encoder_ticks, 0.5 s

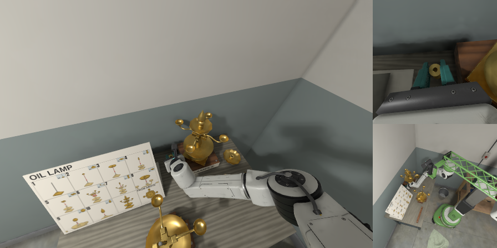R joints 11 60 -127 79 -9 -41 -77, 839 358 52, 62 45 -64, 59 -81 0, 28. Torso joints 528. Base. Head 10 47. Camera 521 210 689, 67 12 -73, 18 -98 0
2172,2727,605,2947,1944,1587,1176,28,528,0,0,2048,2167,2586

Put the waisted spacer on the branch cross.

2176,2845,613,3159,2058,1448,1145,0,528,0,0,2048,2167,2586
